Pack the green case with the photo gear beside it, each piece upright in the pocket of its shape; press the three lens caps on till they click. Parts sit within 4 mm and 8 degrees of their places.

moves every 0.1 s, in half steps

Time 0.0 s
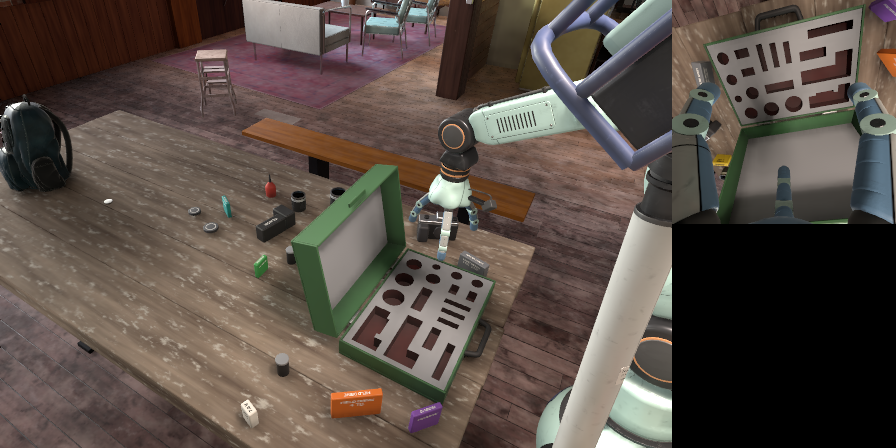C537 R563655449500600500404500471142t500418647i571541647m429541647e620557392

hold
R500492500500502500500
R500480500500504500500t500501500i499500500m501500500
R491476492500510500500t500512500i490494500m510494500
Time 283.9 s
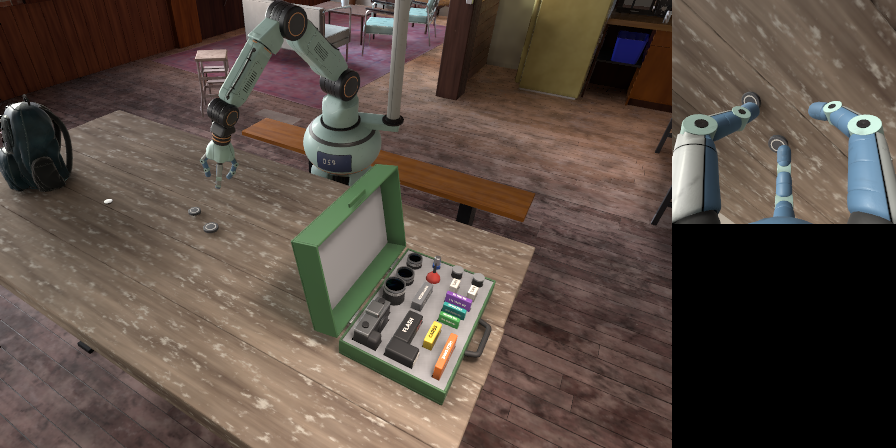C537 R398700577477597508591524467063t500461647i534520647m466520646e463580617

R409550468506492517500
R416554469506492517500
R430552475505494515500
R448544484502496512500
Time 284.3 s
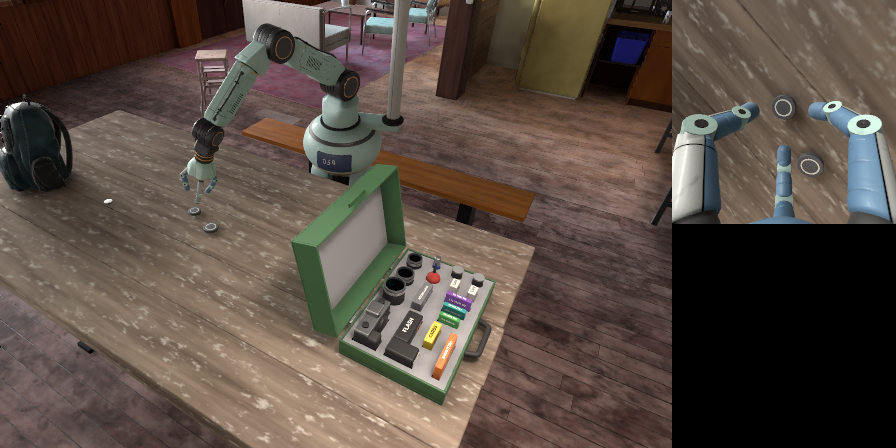C537 R382709572468594511590534472063t500461647i534520647m466520646e453595610

R466538493501498508500
R481532500
R492520501501498502500
hold
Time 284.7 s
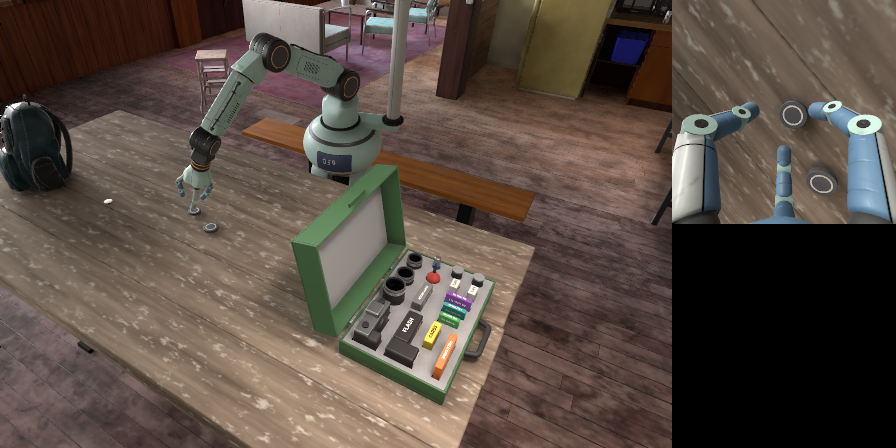C537 R377716571465593511589537474063t500461647i534520647m466520646e450601608

hold
hold
R492524503499500503500
R483544506
R483546506
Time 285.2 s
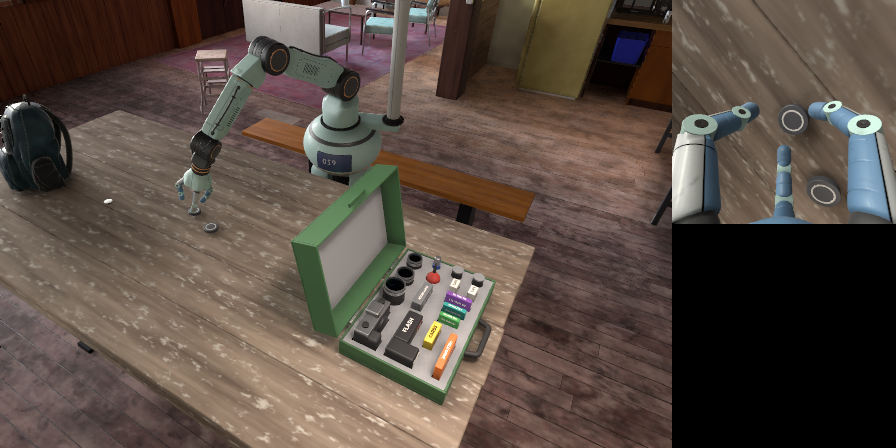C537 R376719571464593511589538474063t500461647i534520647m466520646e448605607

R487532504
R494516502
hold
hold
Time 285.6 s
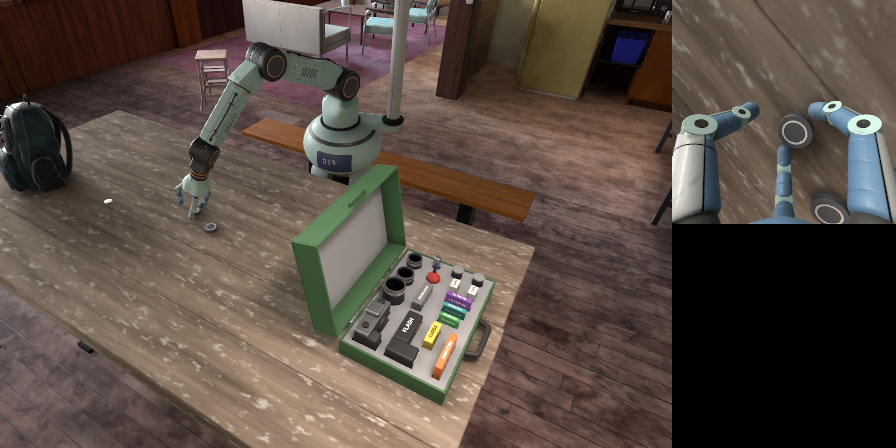C537 R374725572464593511589538474062t500461647i534519647m466520646e446608607

Rt500506500i495497500m504497500
Rt500512500i490494500m510494500
Rt500512500i490494500
Rt500513500i489494500m510494500
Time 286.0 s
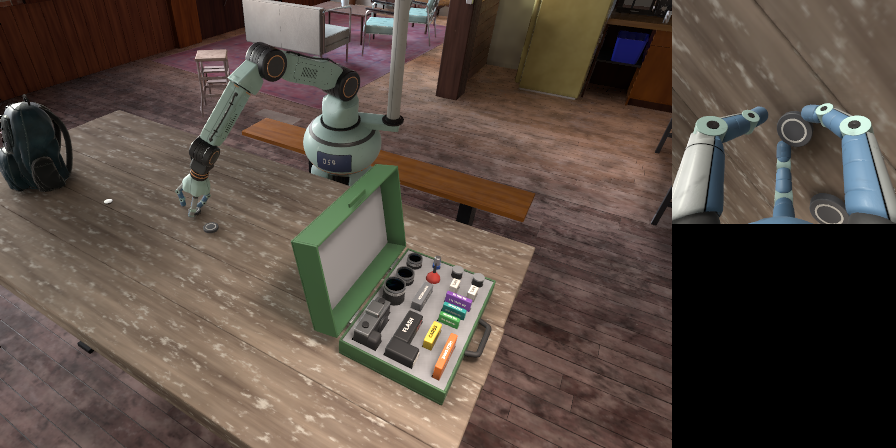C537 R374725572464593510589538474045t500471647i527515647m472516647e446608607

Rt500507500i498500500m501500500
Rt500501499i494498498m505498498
Rt500503497i488495495m512495495
Rt500508495i482492492m518491493
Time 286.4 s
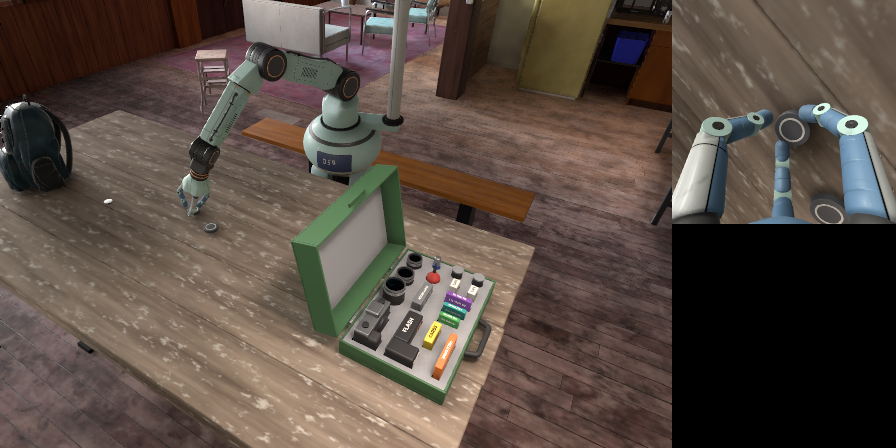C537 R374725572464593510589538474037t500479645i526511646m473512646e446608607

hold
Rt500504498
hold
Ri484497494
hold
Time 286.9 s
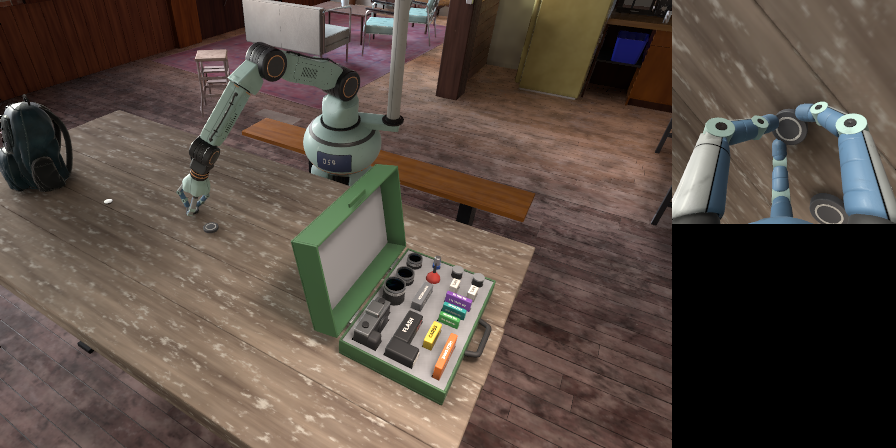C537 R374725572464593510589538474031t500485642i526508645m474509646e446608607

hold
hold
hold
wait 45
R504482499500498500500
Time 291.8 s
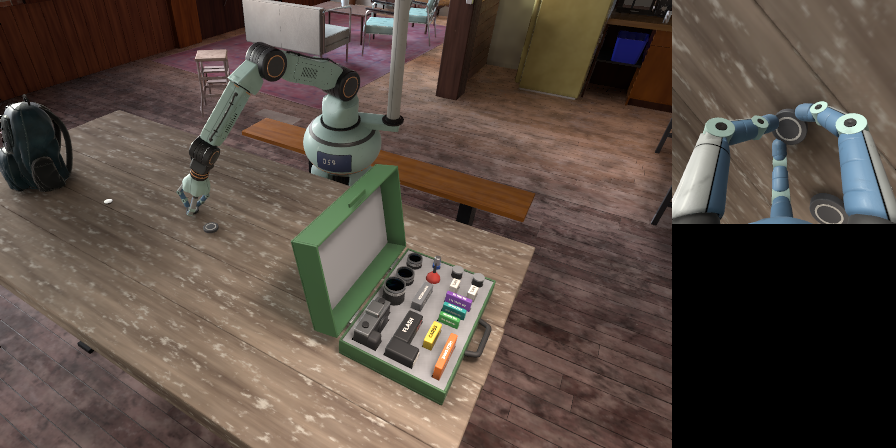C537 R374725572464593510589538474031t500485642i526508645m474509646e446608607

R509462497501494497500
R528458497501492497500
R553464495501492497500
R582466491501492497500
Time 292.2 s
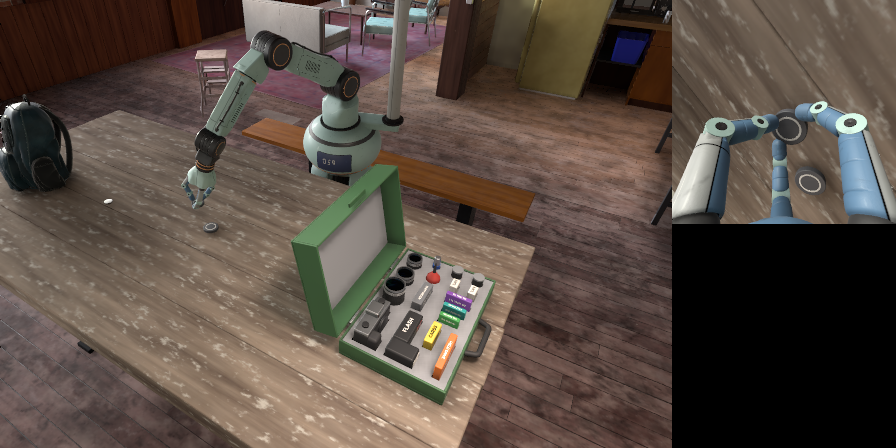C537 R382716571464593509591537479031t500485642i526508645m474508646e451600608

R604464488501490497500m516497494
R612464487501490497500
R614466489501490497500
R616466488501490497500
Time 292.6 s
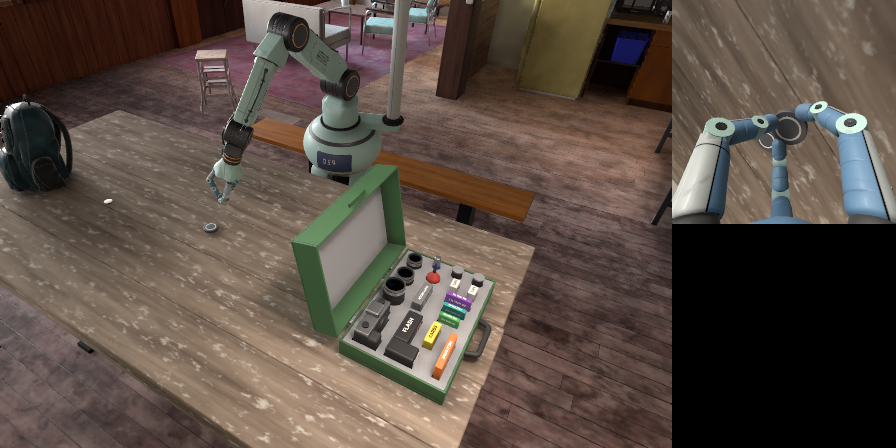C537 R407708568464593506592536487030t500485642i526508645m474508645e465586608

R618466487501490497500
R618468487501490497500
R616468488501490497500
R614470489501492497500
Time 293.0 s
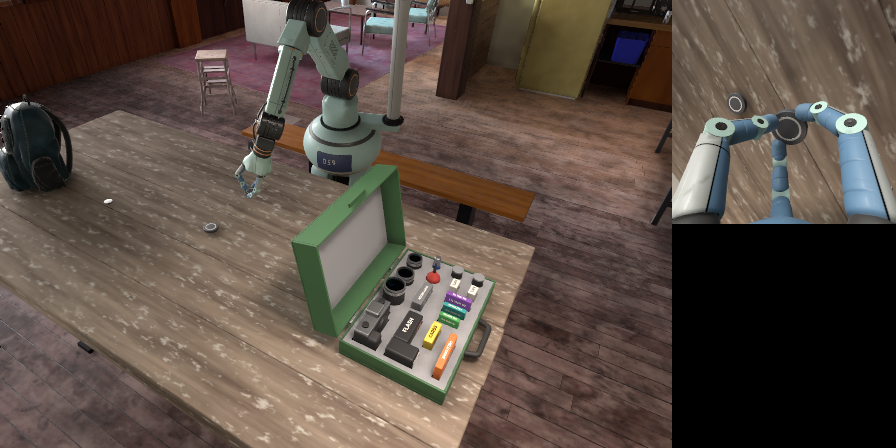C537 R432701565464593504593536494030t500485642i526508645m474508645e479576611

R618468487501492497500
R618468487501490497500
R618468487501490497500
R616470488501492497500
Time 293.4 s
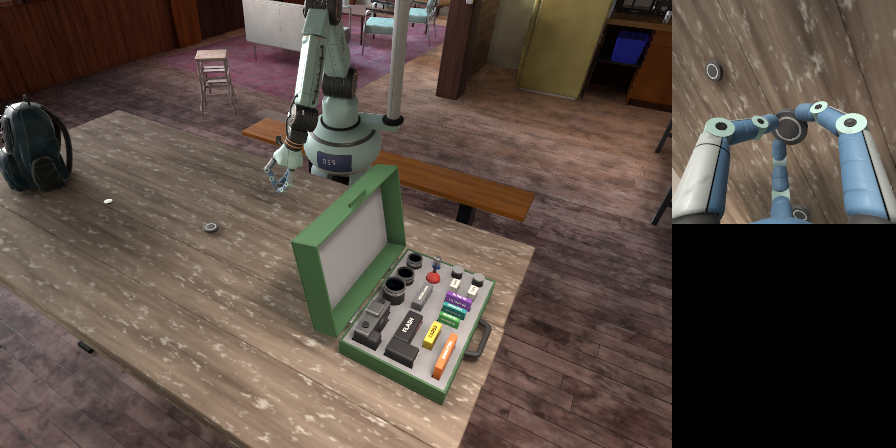C537 R454695563465593502593536500030t500485642i526508645m474508645e492569615

R618470487501492497500
R617470484501490497500
R617470484501490497500
R616472482501490497500
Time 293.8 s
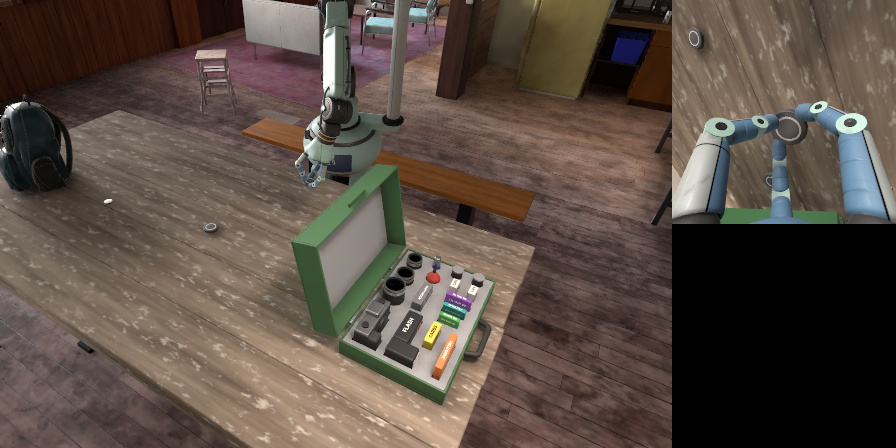C537 R483687559465594499593535508030t500485642i526508645m474508645e502565619

R618472479501490497500
R616472475501488497500
R616472474501488497500
R616472469501488497500
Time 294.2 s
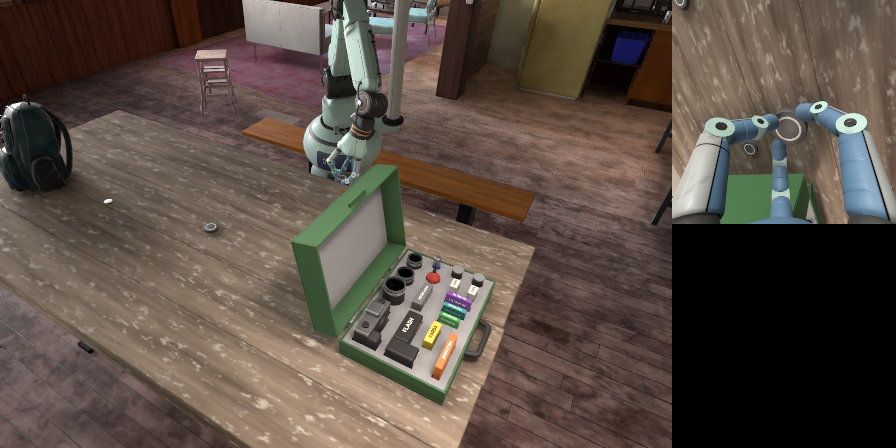C537 R508681554466594497593534516030t500485642i526508645m474508645e511565620

R613474466501486497500
R612476464501484497500
R609478461501484497500
R609480453501484497500
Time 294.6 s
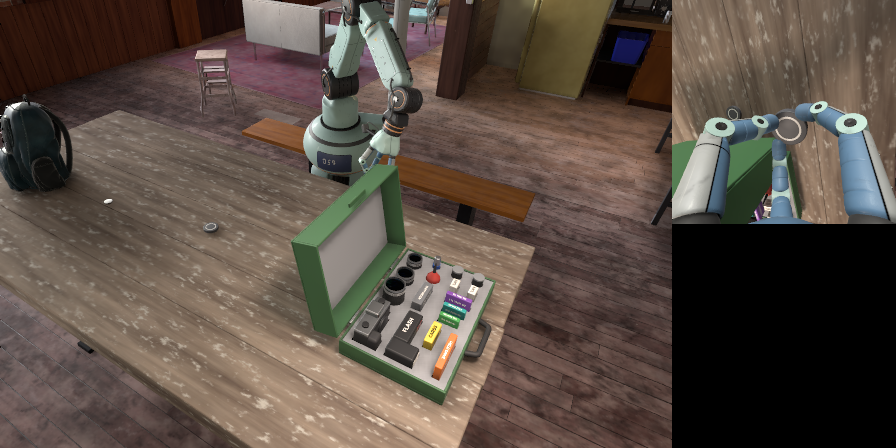C537 R530676547467594494591534526030t500485642i526508645m474508645e520568616

R604482446501482497500
R599484437501480497500
R592488429499478498500
R580494418499476498500
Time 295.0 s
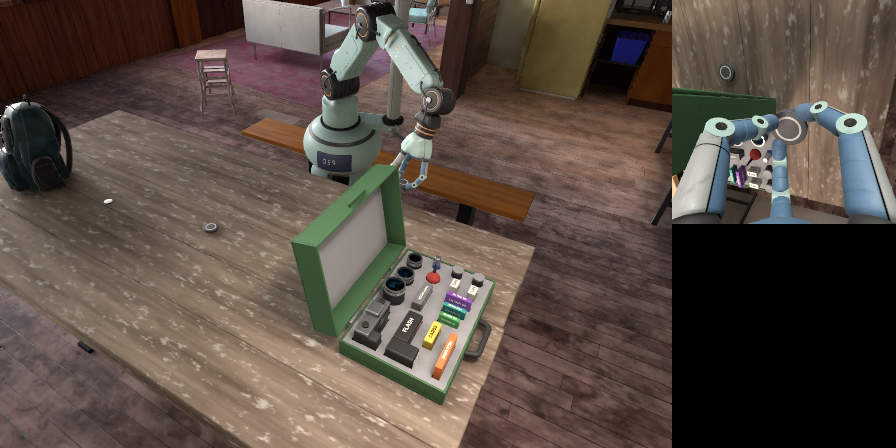C537 R554672531469595490585532541030t500485642i526508645m474508645e531578608

R570502407499472498500
R555508401499470498500
R546514398499468498500
R537522399499464496500
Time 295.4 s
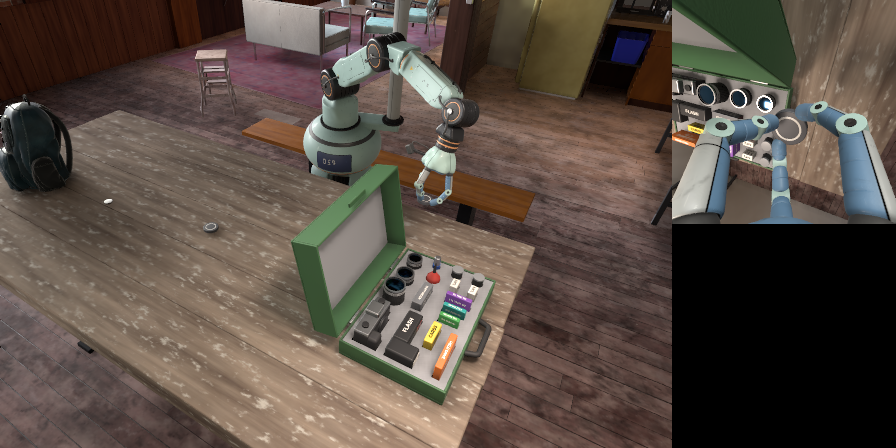C537 R566674510473595485574530560030t500485642i526508645m474508645e540597596

R527532400497460497500
R509544415495456497500
R490556434494452496500
R468568454494450496500
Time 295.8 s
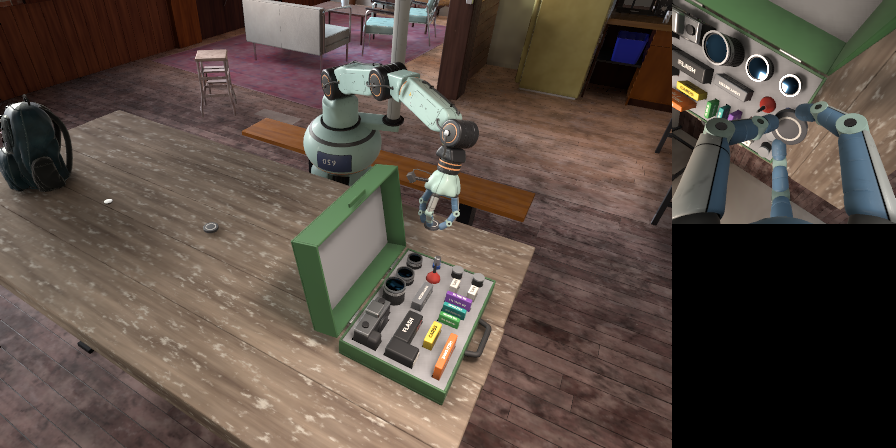C537 R567685493483596476551529581030t500485642i526508645m474508645e542616587

R452578472492452496500
R457574485492460496500
R470566493493472498500
R484554495496484499500
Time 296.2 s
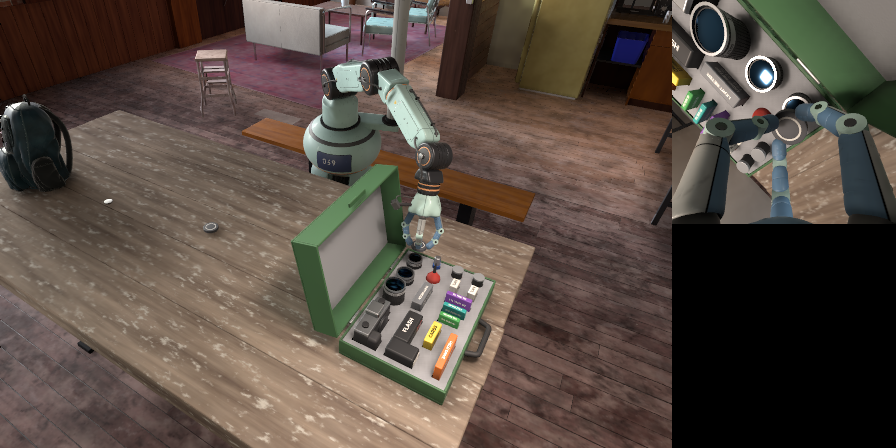C537 R560700490491595469529532590030t500485642i526508645m474508645e535611586

R493542498498492501500
R498524501
hold
hold
hold
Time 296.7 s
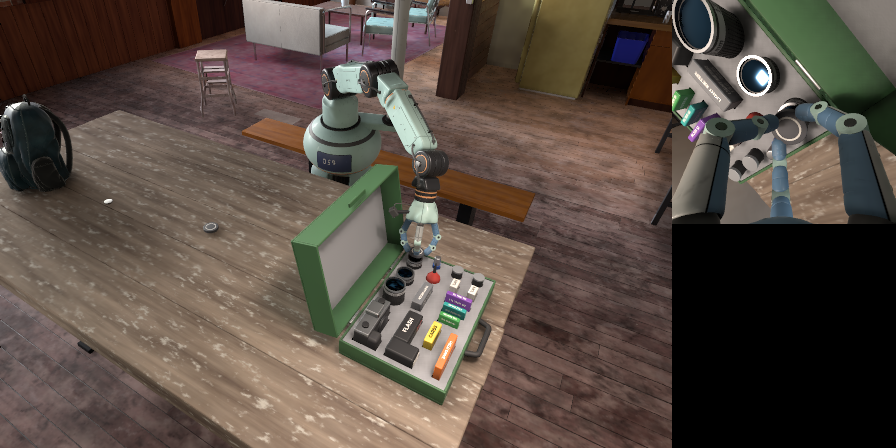C537 R559705490492594468527533591030t500485642i526508645m474508645e535613585

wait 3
R501500497
hold
R500500500
hold
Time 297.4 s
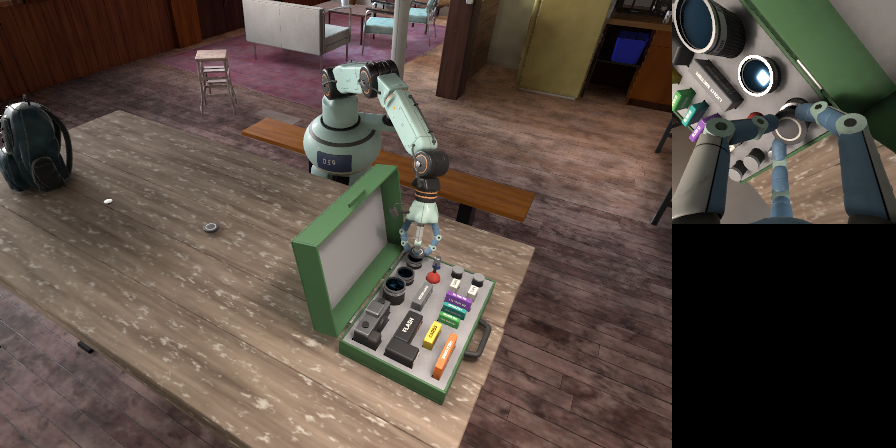C537 R560705489492594468527533591030t500485642i526508645m474508645e535613585

hold
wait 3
Rt500501500i482497494m517497494
R499504498502500499500t500503498i479495491m521495491
R497508499
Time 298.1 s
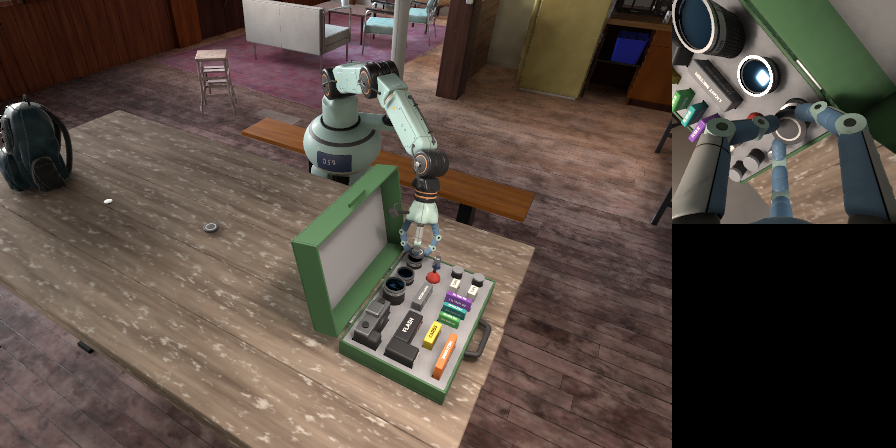C537 R559705489492595469527532591029t500487641i526507645m474507645e535614585

R496510499503500497500i479495491
R496510499503500497500t500501500
R496510499504500499500
R498510501
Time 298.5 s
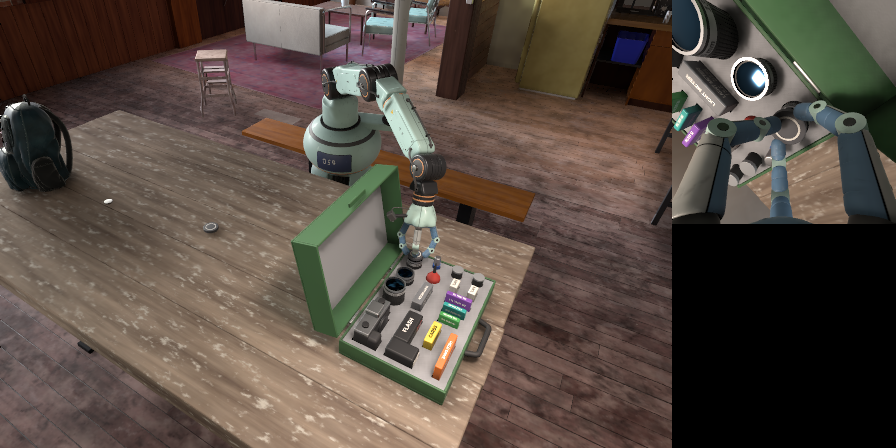C537 R559707489494595471527530592027t500488640i526506645m474507645e534616584

R500508500
R500508500
R500510500
R500510500
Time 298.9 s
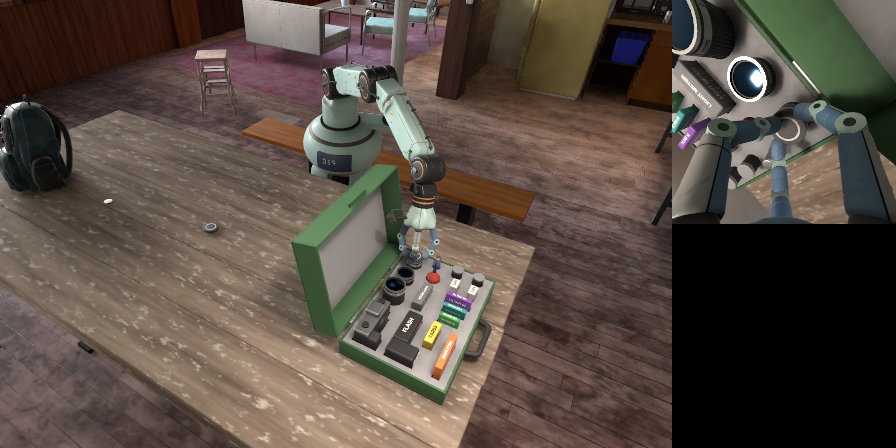C537 R559709489494595471527530591027t500488640i526506644m474507645e534617584

R500512500
R500514500
R500514500
hold
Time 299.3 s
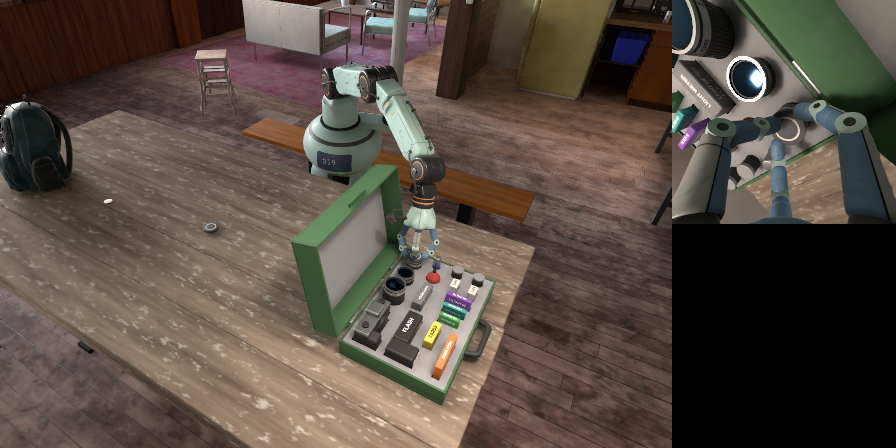C537 R559709489494595470527530591027t500488640i526505644m474506644e534617583

hold
hold
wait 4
R499502498500500500500
hold
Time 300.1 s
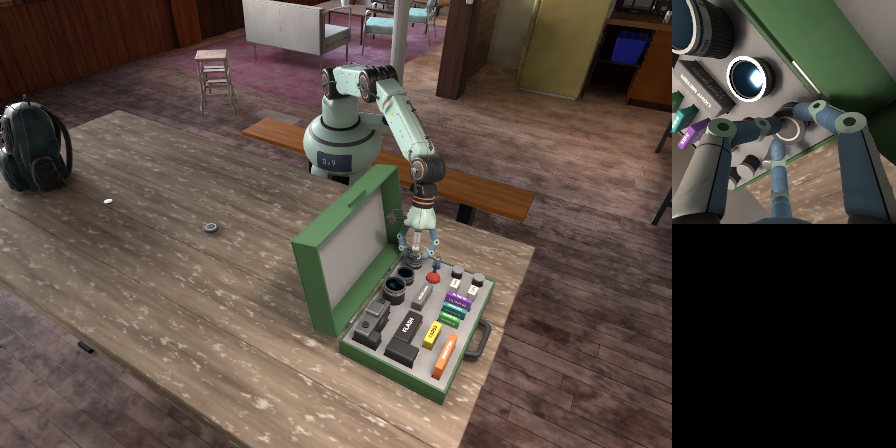C537 R559709489493595470527531591027t500489640i526505644m474506644e534617584

hold
hold
hold
R500500500
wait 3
Rt500499501i480496493m519496493
Rt500493503i486499496m513499496
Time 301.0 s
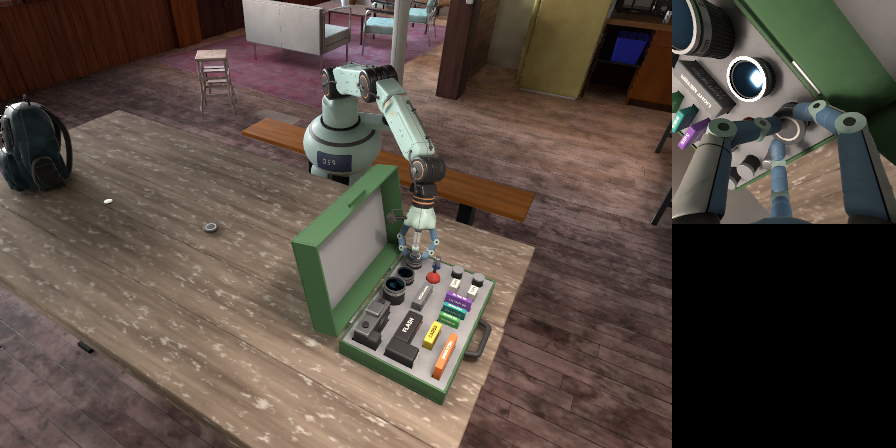C537 R559709489493595470527530591027t500489640i526505644m474506644e534617584

Rt500485505i497505500m504505500
Rt500481506i503508502m498508502
Ri503509502m498508502
Ri502510502m498507502
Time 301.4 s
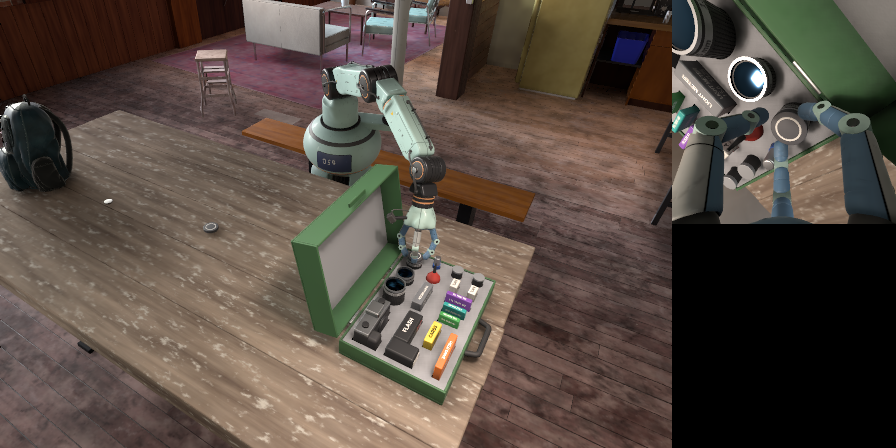C537 R559709489493595470527530591045t500470646i528511646m472513646e534617584

R501498502i500507501m500506501
R502488506502504499500i499502500m501502500
R510476509503510497500t500492500i506503500m494504500
R526464508504520492500m494502500
